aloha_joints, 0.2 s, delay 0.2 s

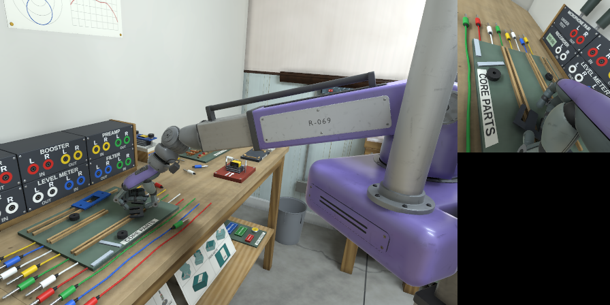R joints -42 73 129 36 -50 -60, 472 508 26, -4 3 -100, 10 100 2, 22, tips 16 19 106, 16 76 105, 7 36 86, -9 31 78, -18 32 70. Torso joints 701. Base. Camera -312 568 466, 87 -37 -32, -38 -92 5
[-0.731, 1.276, 0.129, 0.620, -0.873, -1.040, 0.23, 0.016, 0.019, 0.106, 0.016, 0.076, 0.105, 0.007, 0.036, 0.086, -0.009, 0.031, 0.078, -0.018, 0.032, 0.070, 0.701, 0.000, 0.000, 0.000]

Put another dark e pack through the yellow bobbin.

[-0.732, 1.305, 0.123, 0.605, -0.897, -1.017, 0.24, 0.016, 0.019, 0.106, 0.016, 0.076, 0.105, 0.007, 0.036, 0.086, -0.009, 0.031, 0.078, -0.018, 0.032, 0.071, 0.701, 0.000, 0.000, 0.000]
